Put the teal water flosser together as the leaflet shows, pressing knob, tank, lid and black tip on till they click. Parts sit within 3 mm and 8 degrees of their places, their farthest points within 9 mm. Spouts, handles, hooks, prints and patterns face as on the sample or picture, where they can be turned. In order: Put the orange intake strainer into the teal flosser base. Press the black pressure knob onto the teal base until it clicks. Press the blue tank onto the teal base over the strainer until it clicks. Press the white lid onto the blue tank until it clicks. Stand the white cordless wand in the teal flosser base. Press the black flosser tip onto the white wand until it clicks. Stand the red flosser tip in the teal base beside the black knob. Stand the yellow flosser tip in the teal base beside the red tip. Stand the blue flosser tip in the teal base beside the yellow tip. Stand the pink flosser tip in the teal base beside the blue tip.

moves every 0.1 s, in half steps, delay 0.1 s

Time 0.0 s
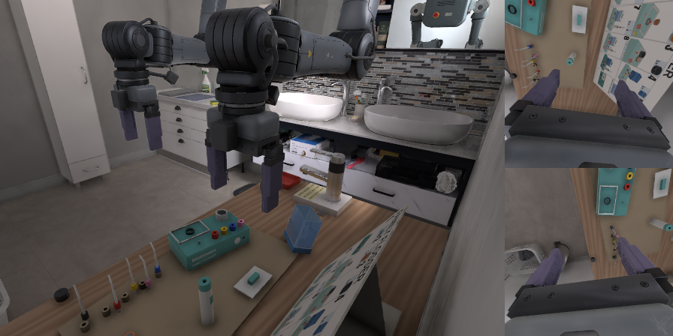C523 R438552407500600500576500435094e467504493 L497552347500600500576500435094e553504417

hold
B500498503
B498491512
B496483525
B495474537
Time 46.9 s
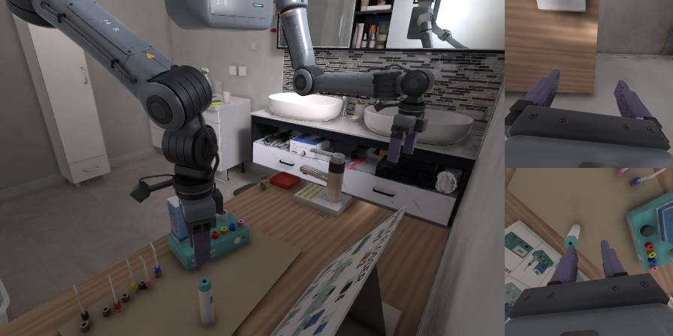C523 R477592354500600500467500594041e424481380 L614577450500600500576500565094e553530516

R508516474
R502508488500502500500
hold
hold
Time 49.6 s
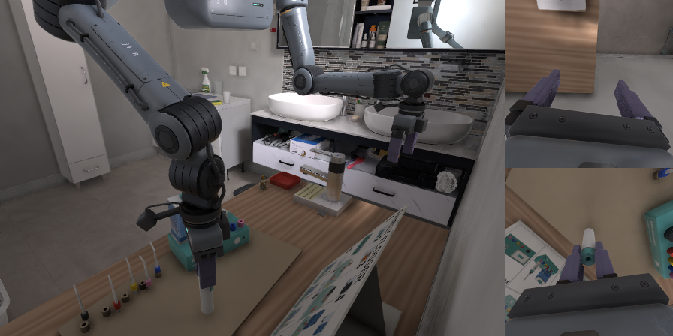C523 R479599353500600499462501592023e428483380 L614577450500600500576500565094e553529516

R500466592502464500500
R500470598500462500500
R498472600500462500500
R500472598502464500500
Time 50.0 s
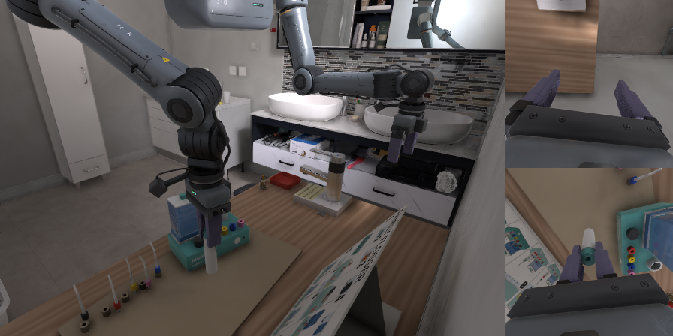C523 R479590375500600499436501576023e418478381 L614577450500600500576500565094e553529516

R500472598502464500500
R500472600500462502500e502498498
R500472600500462500500e512498496
R502472598502464500500
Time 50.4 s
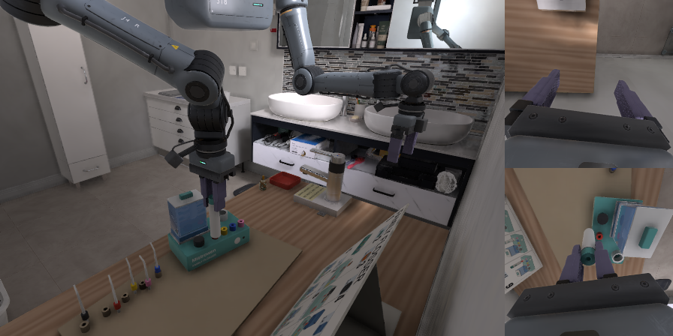C523 R479583397500600499416501555023e418477380 L614578450500600500576500565094e553529516

R498480592502464500500
R498490584500466500500
R501508566500470500500
R501522542500476500500
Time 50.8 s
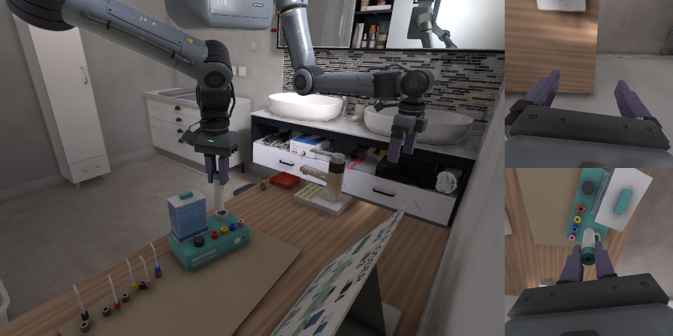C523 R480580417501600499405501530023e423481381 L614577450500600500576500565094e553530516

R500526520500484500500
R498524506500492500500
R500514500
hold
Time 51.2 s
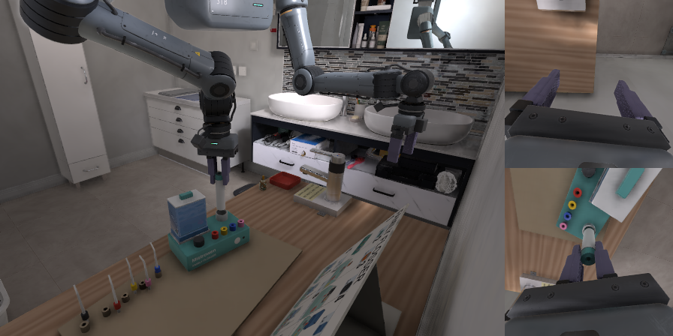C523 R480585421501600499402501520023e424484382 L614577450500600500576500565094e553530516

hold
hold
R500504500
R500510502
R500512502
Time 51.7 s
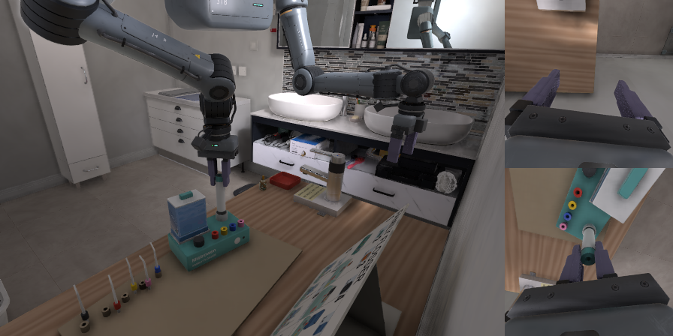C523 R480586421501600499402501520023e424485382 L614577450500600500576500565094e553530516

R500510500
R500514500
R500518500
R500522500
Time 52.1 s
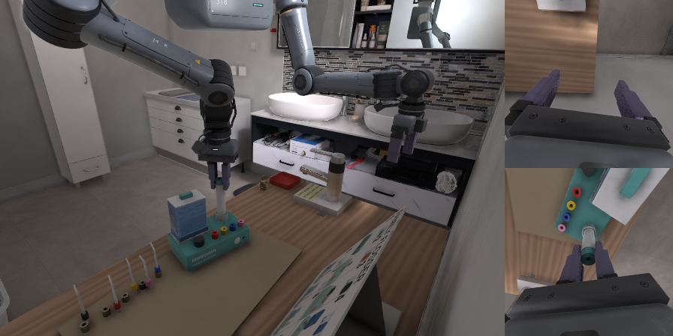C523 R480589421501600499402501520023e425486383 L614577450500600500576500565094e553530516

R500520500
hold
R500502500
hold
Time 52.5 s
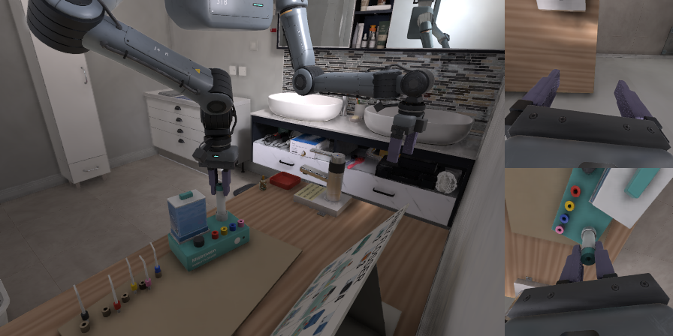C523 R480593421501600499402501520023e425488383 L614577450500600500576500565094e553530516

hold
R500498500500516500500
R500498500500532500500
R500498500500536500500
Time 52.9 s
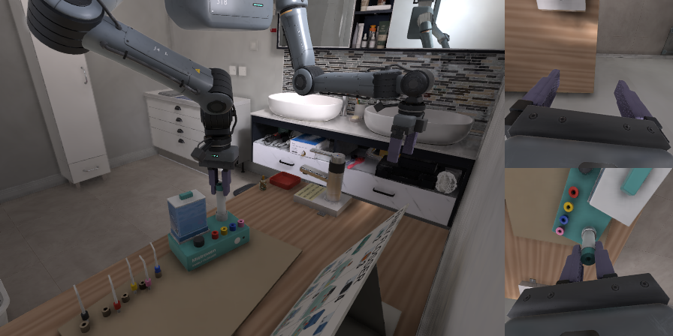C523 R480593421501600499405501532023e424488383 L614577450500600500576500565094e553530516

R500500500502536500500e502500500
R500500500502538500500
R500498500500538500500
R500498500500536500500
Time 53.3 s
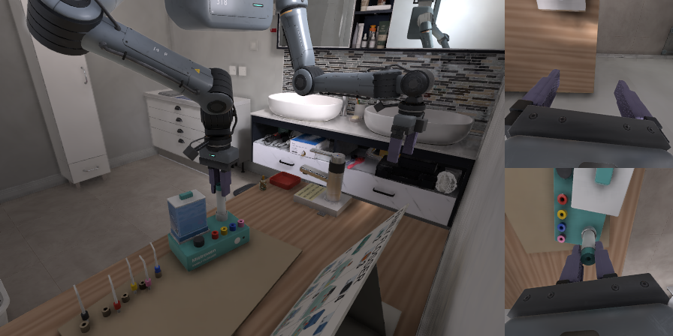C523 R480592421500600500416500555023e424488384 L614577450500600500576500565094e553530516

R500500500500536500500
R500500500500536502500
R500500500500536502500
R500500500500538500500
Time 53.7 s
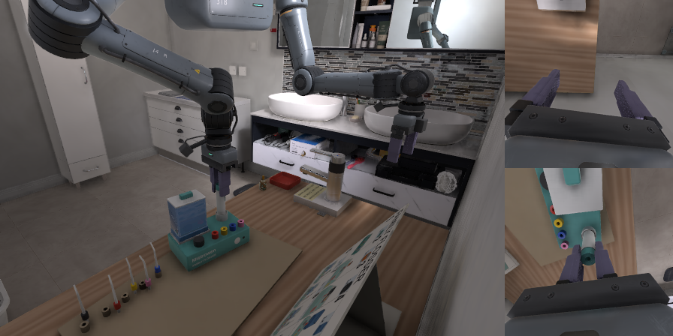C523 R480592421499600500438500578023e423490385 L614577450500600500576500565094e553530516

R500500500500538500500
R500500500500536500500
R500500500500536500500
R500500500500536500500
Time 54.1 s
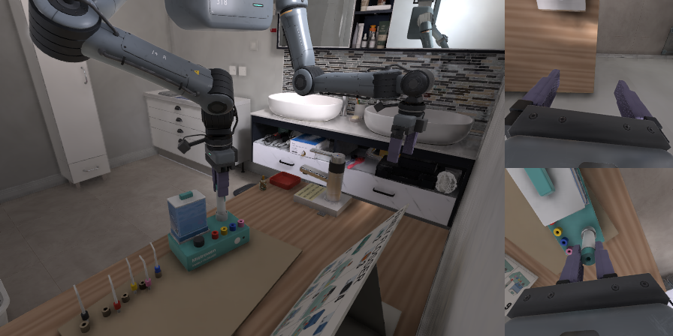C523 R480592421500600500463500593023e422491386 L614577450500600500576500565094e553530516

R500500500500536500500
R500500500500538500500e498500502
R500500500500536500500
R500500500502536500500
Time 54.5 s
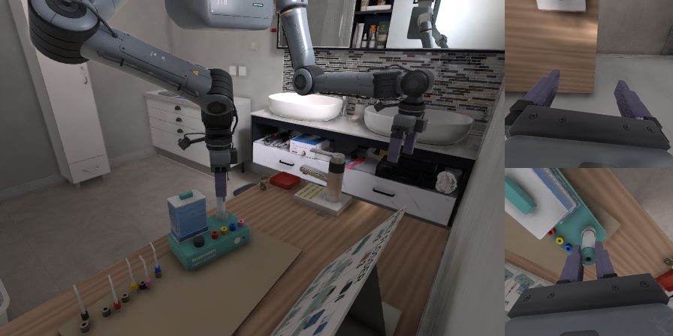C523 R480592421500600499491500600023e421492387 L614577450500600500576500565094e553529516

R500500500502538500500
R500500500500536500500
R500502502500534500500
R500500502500520500500
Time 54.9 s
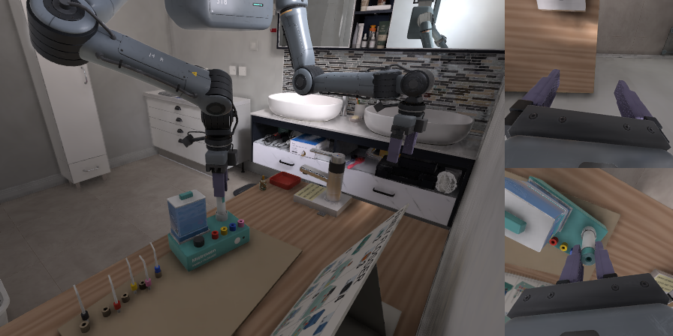C523 R480593421500600500519500598023e420493388 L614577450500600500576500565094e553529516

R500500500500506500500
hold
hold
R500500502500500500511
hold
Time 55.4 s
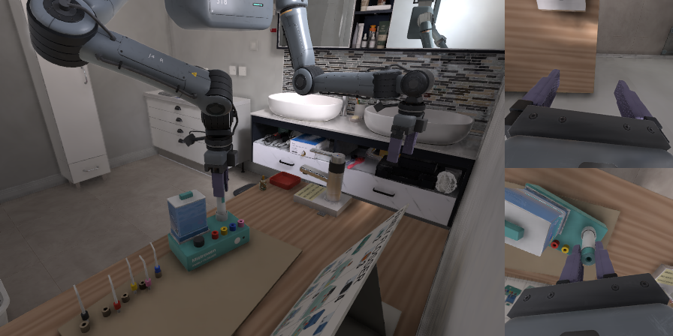C523 R480593421500600500522500598023e420493388 L614577450500600500576500565094e553529516

hold
R500500500
R500498498
R500490498
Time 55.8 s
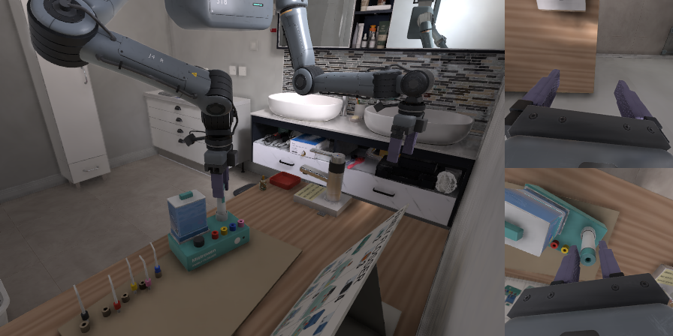C523 R480593421500600500522500598034e420493388 L614577450500600500576500565094e553529516

R500478500
R500460500
R500440500500500500486
R498426496e502464478
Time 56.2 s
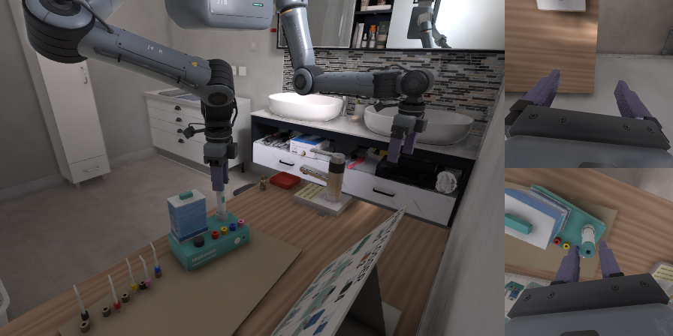C523 R480584421500600500522500597034e419490386 L614577450500600500576500565094e553529516

R492424492e502456476
R480442478500504500500e480456486
R467466461500510500500
R453496445502514500500
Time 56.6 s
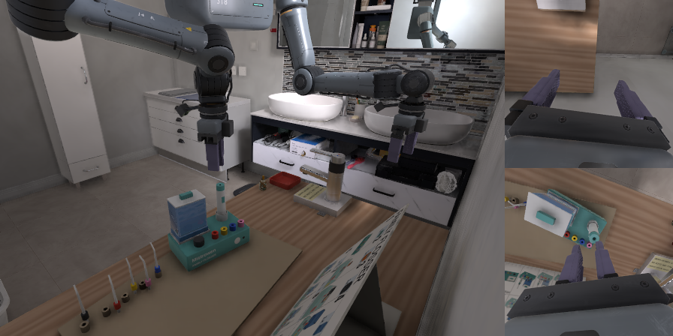C523 R476571416500600500526500597020e414481383 L614577450500600500576500565094e553529516

R443518433502514500500
R437528427500516500500
R437530423498516500500
R435532423500516500500
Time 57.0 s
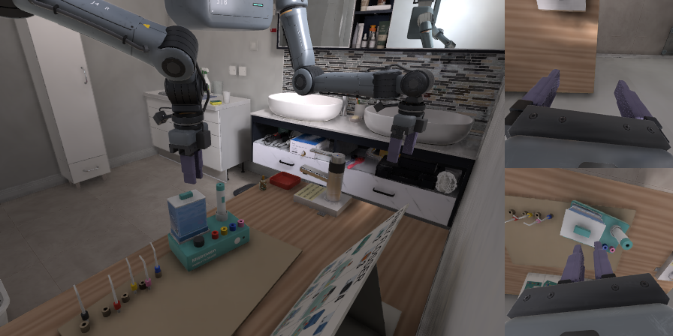C523 R462576400500600500537500593020e398473387 L614577450500600500576500565094e553529516

R435532425500518500500
R435530425500518500500
R437530425500516500500
R437530425498516500500
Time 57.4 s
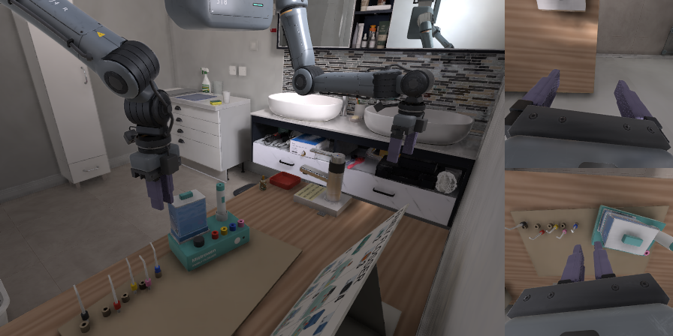C523 R449582386500600501548500588020e391468390 L614577450500600500576500565094e553529516

R437532425498516500500
R435532425500516500500
R437530425500518500500
R437530425500518500500
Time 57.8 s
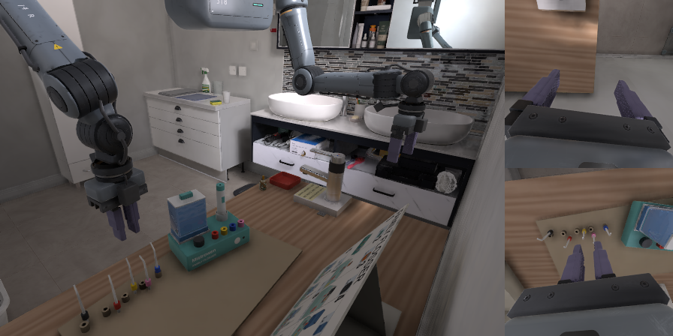C523 R433590367500600500560500580020e388467392 L614577450500600500576500565094e553529516

R439530427500516500500e514510492
R445528435498514500500e516508490
R455526445498512500500e516516492
R467522465500508500500
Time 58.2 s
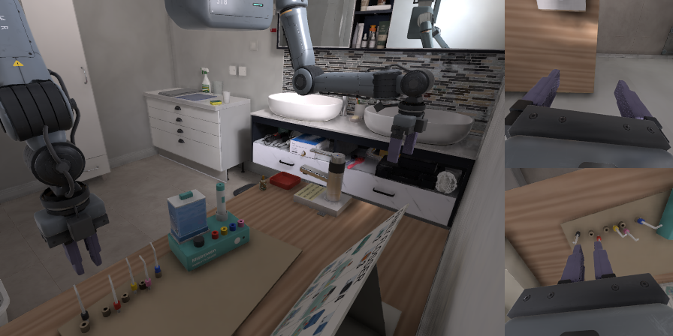C523 R422596354500600500568500573020e390469391 L614578450500600500576500565094e553529516

R482514482500504500500
R494506492
hold
hold
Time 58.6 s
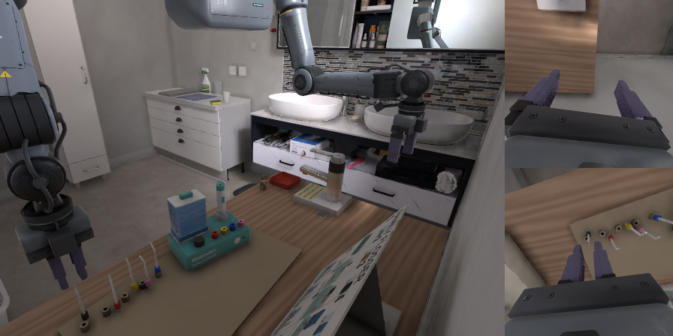C523 R418599350500600500570500572020e392472390 L614577450500600500576500565094e553530516

R500510498500502500500
R500524496500504500500
R502538498
R502546498498502500500
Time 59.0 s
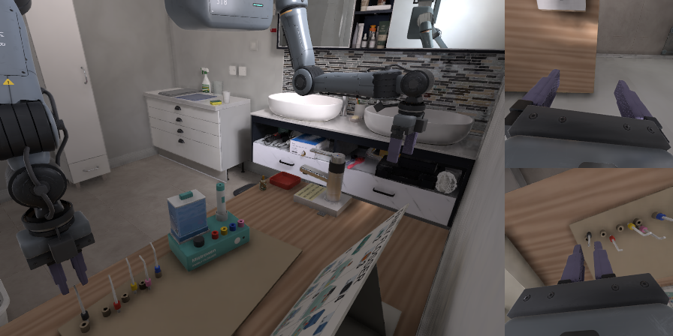C523 R418602349500600501571500570020e394474390 L614577450500600500576500565094e553530516

R500536500
R500522500500500500480
R498510498
R502504500
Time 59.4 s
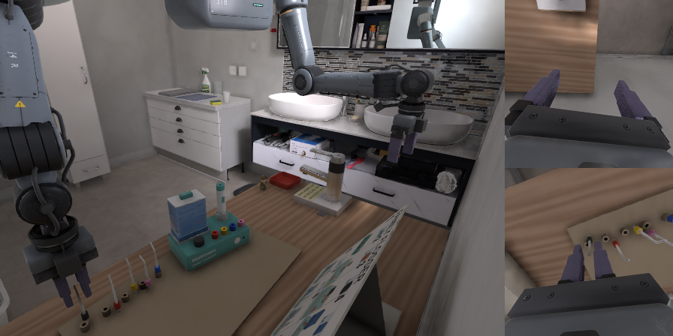C523 R418609349500600500571500570020e398480390 L614577450500600500576500565094e553530516

hold
hold
hold
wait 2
R500492500
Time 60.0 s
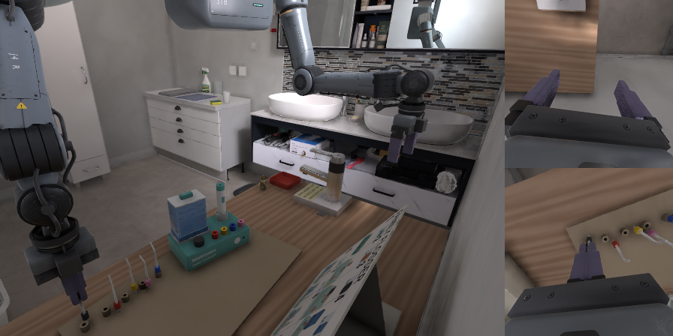C523 R418610349500600500571500570003e398480390 L614577450500600500576500565094e553530516

R500482500
R498468500500496500500
R500458500500490500500
R500450500500482500500
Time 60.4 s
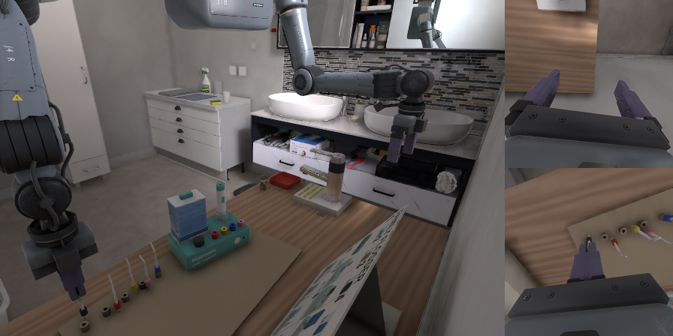C523 R418605349500600500571500571003e396477390 L614577450500600500576500565094e553530516

R500446500500476500500
R500446500500470500500
R500446500500466500500
R500448500502464500500
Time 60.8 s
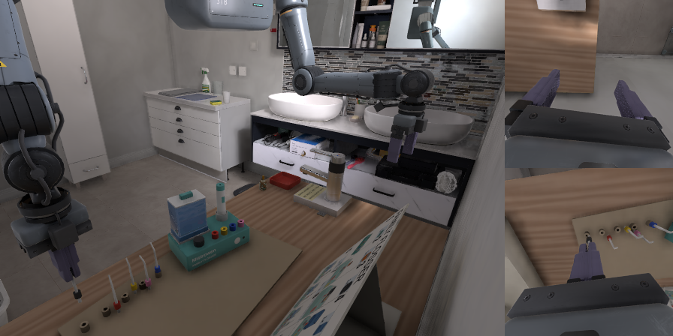C523 R418594349500600499557501582003e390469391 L614577450500600500576500565094e553530516

R502448500502464500500
R508454508500464500500
R514462516500464500500
R522474524500466500500
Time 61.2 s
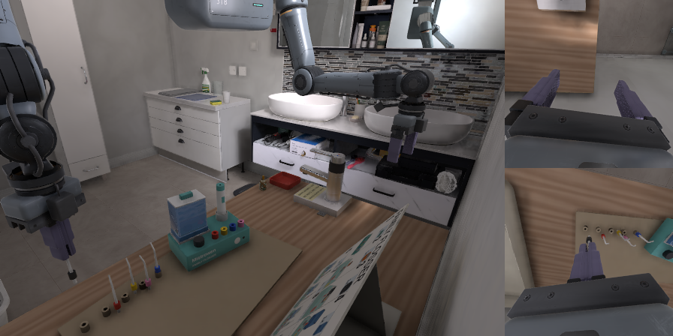C523 R419581351500600500528500596003e385461394 L614577450500600500576500565094e553530516

R527480531500466500500
R529484539500464500500
R533486539500464500500
R533488539500466500500
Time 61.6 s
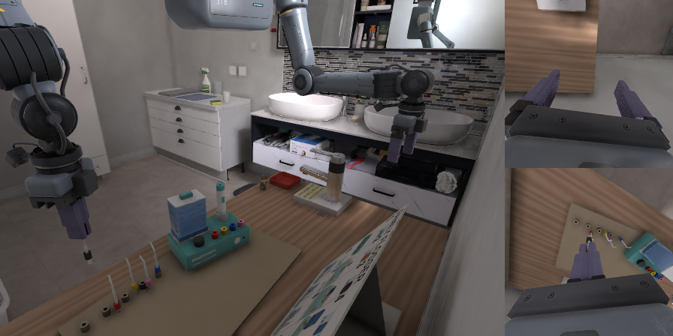C523 R426577358500600499501501600003e383459395 L614577450500600500576500565094e553530516

R533488539502466500500
R531488541502464500500
R533486539500464500500
R533486539500464500500
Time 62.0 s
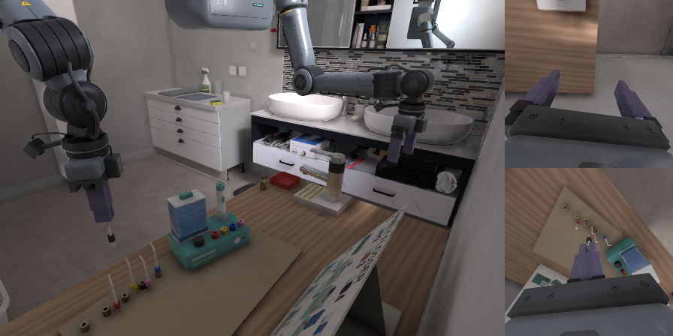C523 R432574365500600500477500597003e383458395 L614577450500600500576500565094e553530516

R533486539500464500500
R533488539500466500500
R533488539500466500500
R533486539500464500500
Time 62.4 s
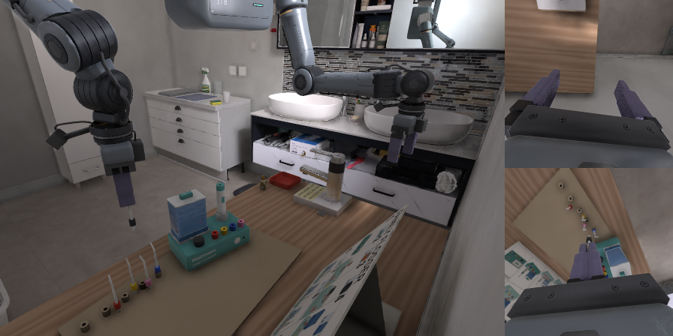C523 R441571375500600500448500586003e383459394 L614577450500600500576500565094e553530516

R533486539500464500500
R533488539502466500500
R533486539502466500500
R533486539500464500500e518504486
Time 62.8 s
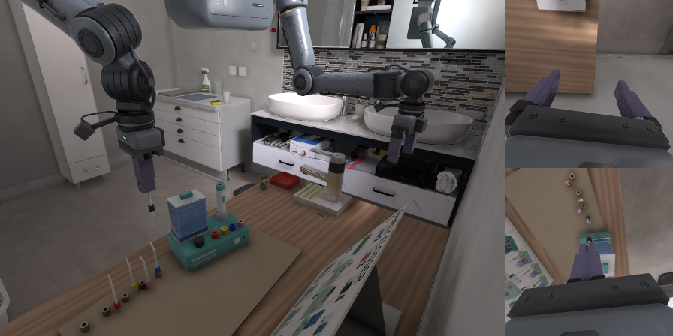C523 R447568383500600500429500571003e385460393 L614577450500600500576500565094e553530516

R533488539500464500500
R533486539500466500500
R531486541500464500500
R533488539500464500500
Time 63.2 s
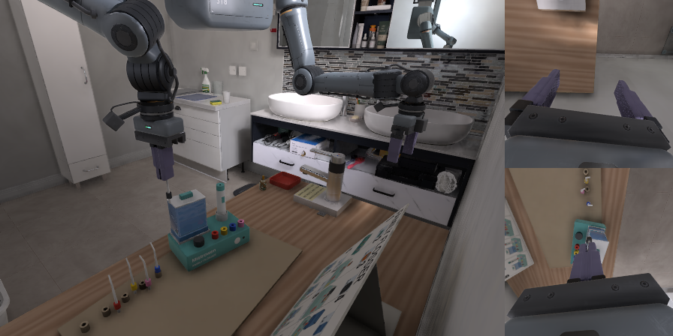C523 R455565391500600500413500549003e389462390 L614577450500600500576500565094e553529516

R533488539500466500500
R533486539500464500500
R531486539502464500500
R533486539500466500500
